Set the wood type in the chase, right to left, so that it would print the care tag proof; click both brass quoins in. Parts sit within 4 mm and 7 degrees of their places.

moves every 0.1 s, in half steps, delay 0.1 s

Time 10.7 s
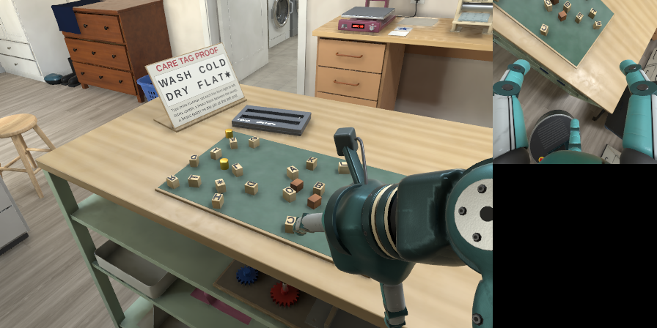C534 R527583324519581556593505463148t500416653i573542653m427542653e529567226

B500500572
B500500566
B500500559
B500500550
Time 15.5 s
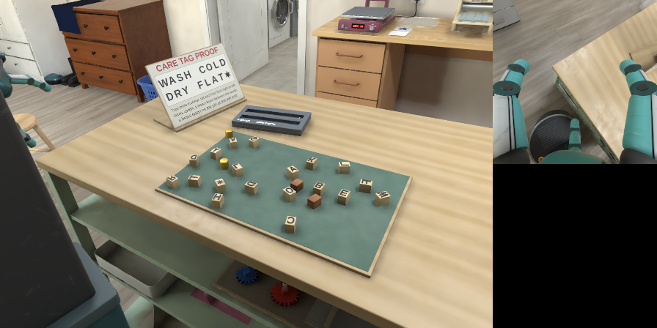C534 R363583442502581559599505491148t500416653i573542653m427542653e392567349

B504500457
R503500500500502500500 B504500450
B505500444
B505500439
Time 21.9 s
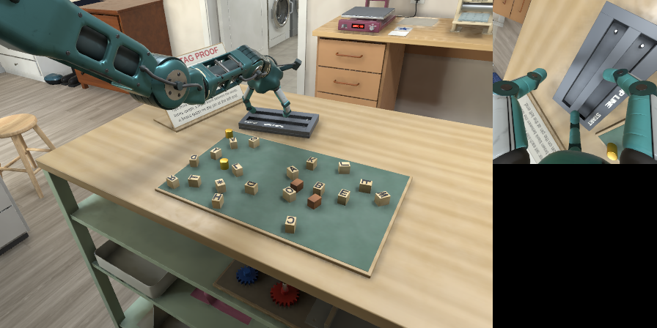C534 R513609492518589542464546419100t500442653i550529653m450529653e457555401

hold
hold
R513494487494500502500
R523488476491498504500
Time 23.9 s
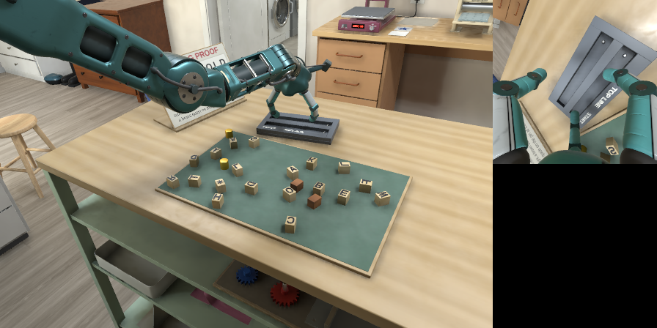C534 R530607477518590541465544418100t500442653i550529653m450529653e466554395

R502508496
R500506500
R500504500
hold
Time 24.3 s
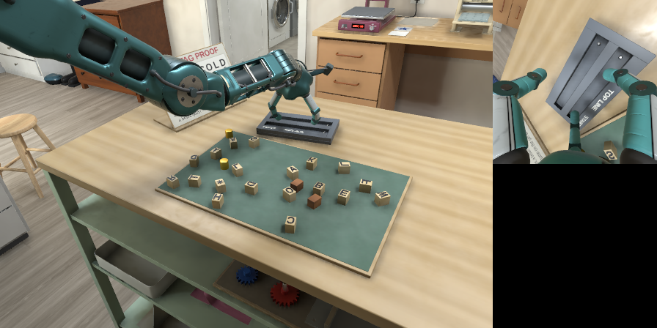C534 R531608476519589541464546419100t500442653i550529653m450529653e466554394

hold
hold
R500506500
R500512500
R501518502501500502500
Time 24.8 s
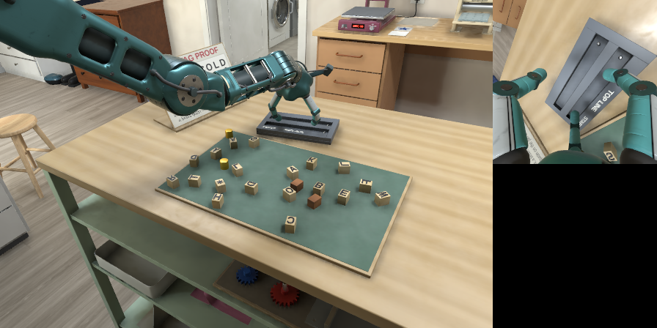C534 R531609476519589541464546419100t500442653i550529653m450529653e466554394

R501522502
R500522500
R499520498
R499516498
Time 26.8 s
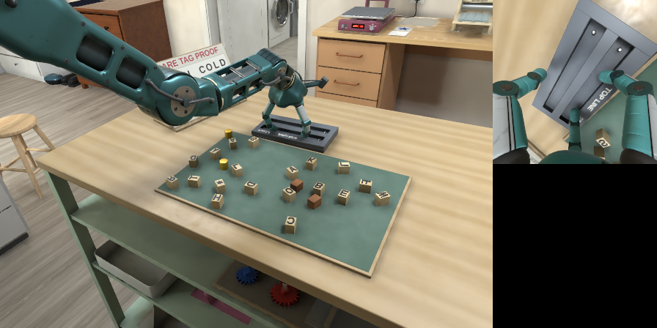C534 R525615468514596523450527417091t500442653i545526652m456525652e462558393

R473520458485506510500i517510498m483510499
R475520461489504509500m482510499
R478520466490504506500i518511498m482511499
R486516478i519511498m482510498
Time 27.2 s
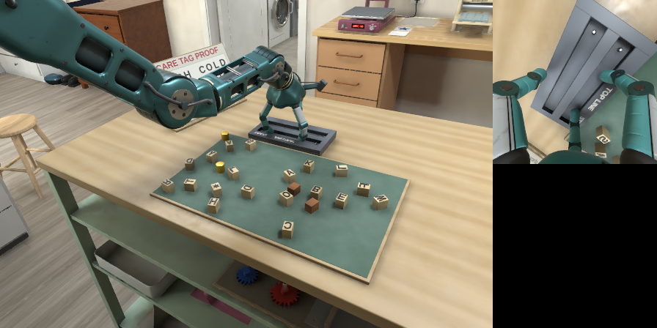C534 R523616464511598517447520418094t500442653i547527653m453527653e460559392

R492510488m483510497
R495500492i518510497
R496488493
R497474492m490506498
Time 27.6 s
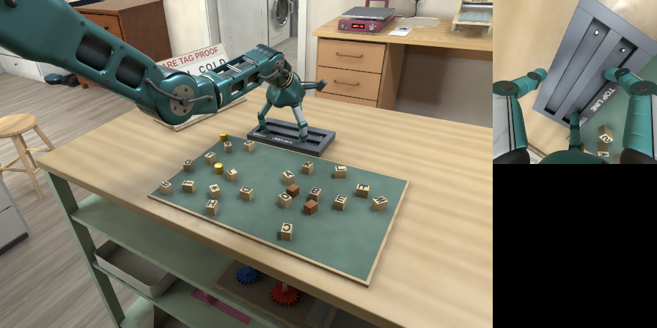C534 R522616465510598515446518418107t500442653i554531652m444532652e461558393

R497468492i508505498m495503499
R500474496i496497500m505497501
R501486502i488493502m511494502
Ri487493502m511494502
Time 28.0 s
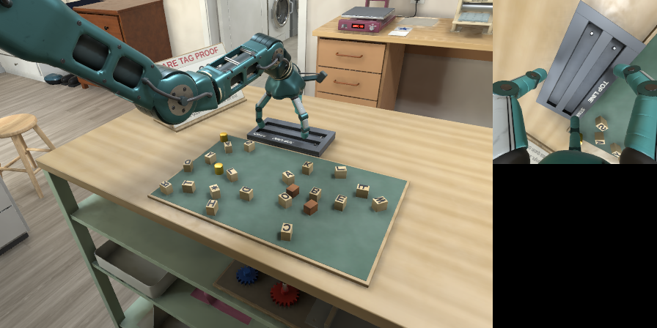C534 R522610463510599514446517418116t500442653i562536651m440535651e461558393

Rm507496501
hold
Rm502499500
hold
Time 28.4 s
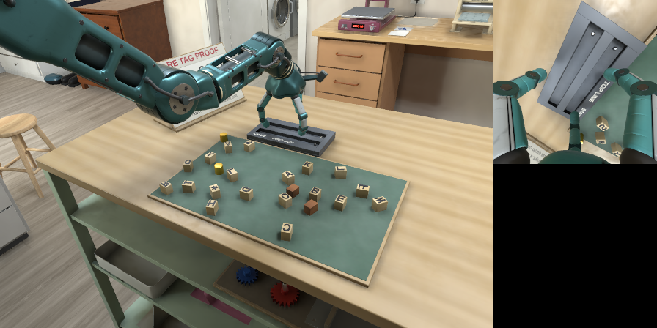C534 R522610464510599514445517418102t500442653i551530652m448530652e461558394

hold
R486496493497496502500t500501499i495497500m505497500
R466492481495488503500t500507499i490494500m510495500
R435492468493476504500t500510500i489494500m511494500
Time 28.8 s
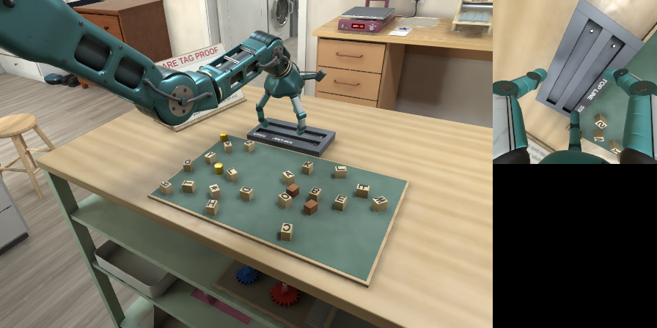C534 R520609463508599512447515416097t500443653i549528652m452528652e461558393

R406494458492464505500t500509500i489494500m510494500
R385498448489454505500t500511500i490494500m510494500
R376502440489448505500t500511500i490494500m510494500
R371504433488444503500t500512500i490494500m510494500
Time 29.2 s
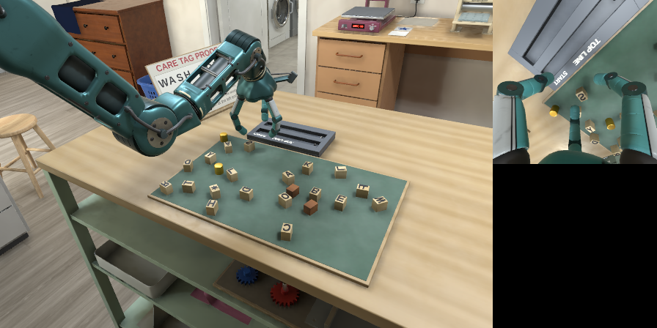C534 R499608453503600508473508404068t500456652i536521652m464521652e451569386

R369506430489440502500t500512500i490494500m510494500
R373506427489440502500t500511500i496498500m504498500
R383506428492442503500t500505500i496498500m504497500
R404506443495452503500t500501500m502499500
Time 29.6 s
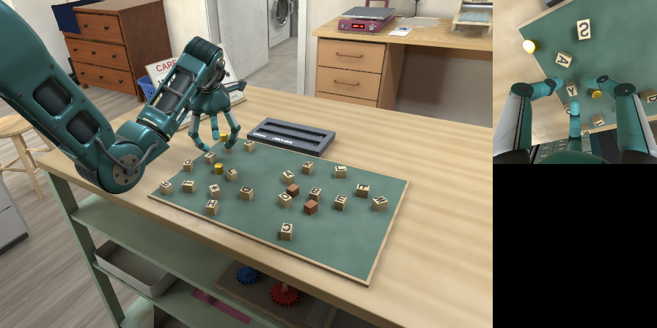C534 R472609437502600502515502401044t500470653i526515652m474515652e438578373

R430506462497464502500t500505498i492495497m509495497
R458506479497478502500t500502500i499499500m501499500
R479508490498490504500t500504499i496497499m505497499
R492506498t500499501i502501501m497502501
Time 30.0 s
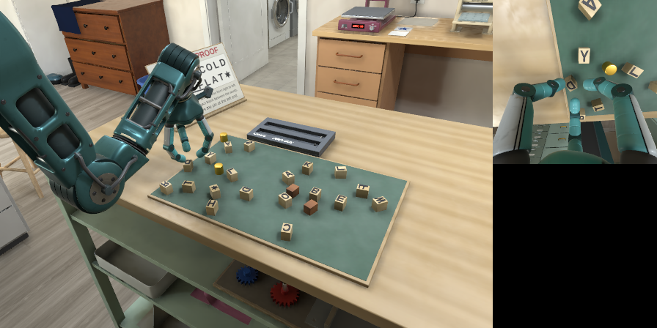C534 R458610430501600500538500407034t500473652i522513651m478512651e430582365

R497504499i502501501m498501501
R500502500500500500500
hold
hold
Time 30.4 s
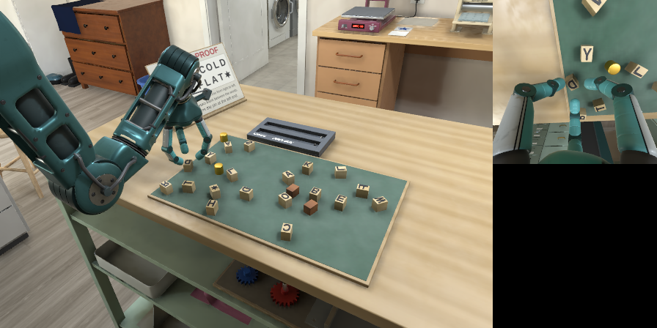C534 R458611430500600500538500408037t500473652i523513652m477513652e430582365

R501510502500498500500
R502518503500494500500
R502522503
R501520502
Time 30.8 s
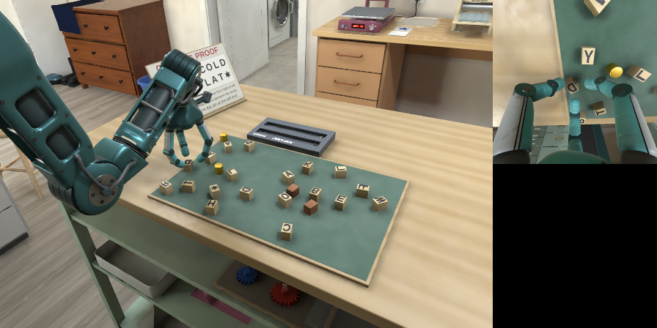C534 R458613430500600500541500409037t500473652i523513652m477513653e430582365

R500518500
R500512500t500503500i498499500m503499500
R500506500t500508500i493496500m507496500
Rt500502499i498499499m502499499
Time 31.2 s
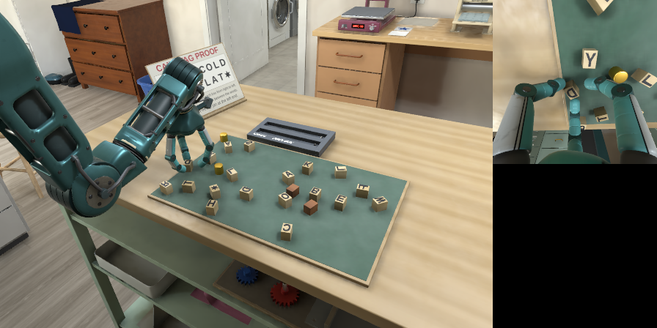C534 R458617430500600500541500409035t500475652i522513652m478513653e429582364

Rt500504498i494496497m506496497
R500498500t500504498i495497497m506497497
R500490500i495497499
R500480500m504498499
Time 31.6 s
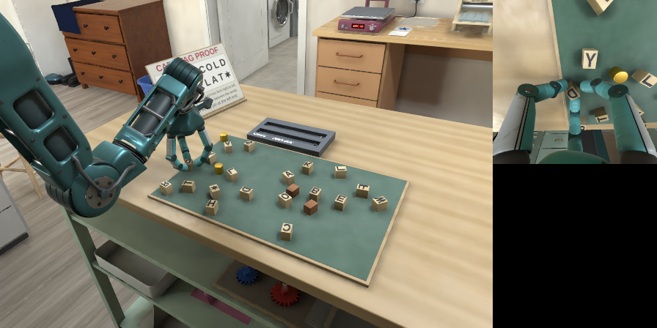C534 R458617430500600500541500409024t500478651i516509650m482510651e429582364

R500470500
R500464500500498500500
R501468497503486493500
R504476495508472483500
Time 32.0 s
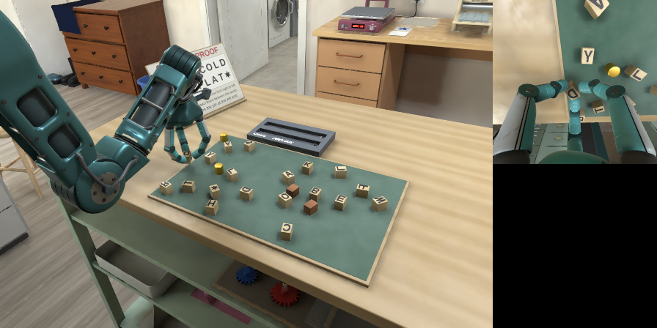C534 R458610430501600501543500410023t500478652i514508650m482511652e430581366

R523484499511450465500
R542488506509430447500
R550490508504418436500
R551492510500414433500
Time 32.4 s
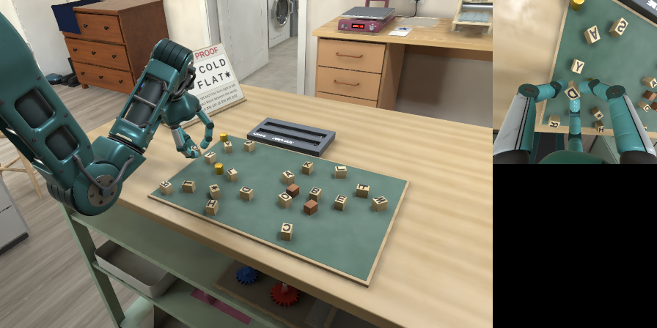C534 R465606431528595513574487434023t500478652i514508650m482511652e429582365

R549492509496412431500
R546490509492412432500
R546488509486412433500
R548488512478412433500
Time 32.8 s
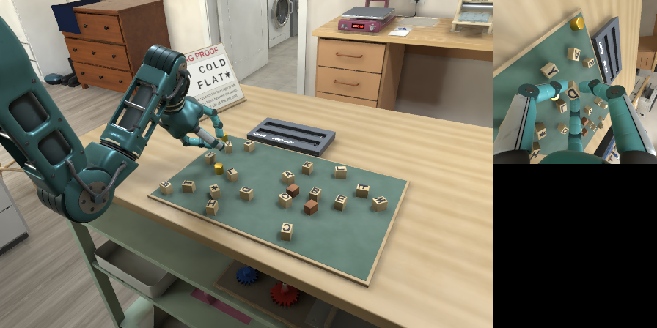C534 R477604433555574539582443491023t500478652i514508650m482511652e427583361

R549490514469412437500
R553494516462414441500
R556500516453416449500
R556506516444418457500
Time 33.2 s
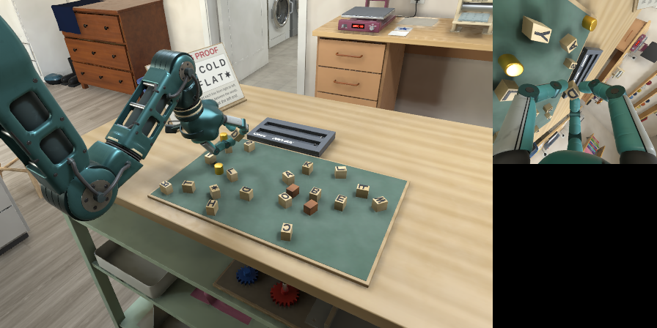C534 R488602436553561560536421549023t500478652i514508650m482511652e428582362

R557510518439422468500
R560512519434426478500
R556514516430430490500
R549514509427436502500
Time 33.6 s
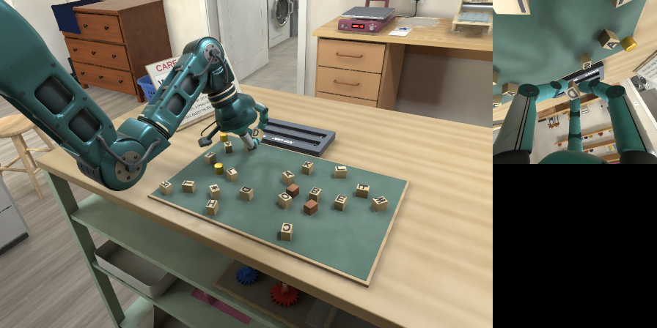C534 R500605440532579552480451585023t500478652i514508650m482511652e438578375

R539512498428444513500
R530510491432454520500
R522508493447474522500
R516506499464492518500
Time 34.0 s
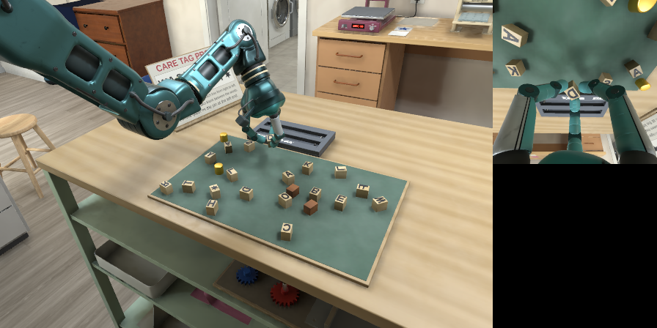C534 R507608438508599514449492586023t500478652i514508650m482511652e452564392

R513506501479512511500
R509510503490524506500
R505518504497518502500
R503526501
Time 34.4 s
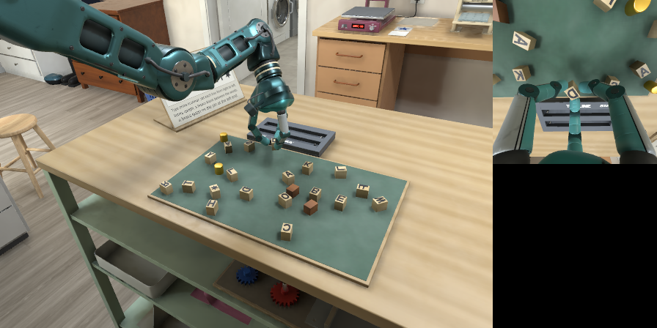C534 R510610438500600500457500590023t500478652i514508650m482511652e460551402

R500530500500502500500
R500526500
R500518500
R500510500
